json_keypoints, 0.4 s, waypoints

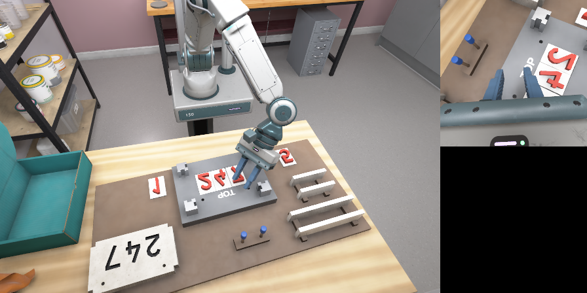R 602 43 126, 34 -49 -80, -82 -57 0, 32. Base. Camera 953 -95 702, -64 13 -76, 20 98 0
{"arm": {"points": [560.5, 102.1, 221.7, 623.1, 57.7, 125.9, 580.5, 28.0, 125.9]}, "base": [0.0, 0.0, 0.000]}

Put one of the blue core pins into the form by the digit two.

{"arm": {"points": [608.4, 62.1, 219.4, 687.8, 52.2, 126.4, 665.0, 5.6, 126.3]}}
